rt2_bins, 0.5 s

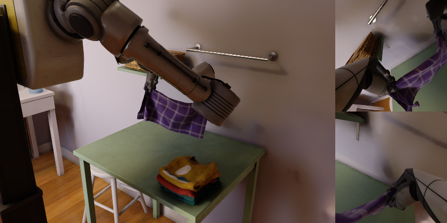R 668 -207 205, 2 20 -98, 100 -5 1, 0, tips 17 42 135, 26 53 136, 8 53 137, -11 51 131. L 531 -4 295, -1 20 -98, -96 -28 -5, 0, tips 18 -45 135, 25 -57 136, 5 -53 137, -11 -51 131. Base. Camera -352 -831 662, 72 59 -36, 64 -77 0

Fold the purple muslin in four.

0 138 144 130 112 126 180 255 128 128 128 128 128 128 128 128 128 128 128 128 119 143 104 104 123 152 255 128 128 128 128 128 128 128 128 128 128 128 128 128 128 128
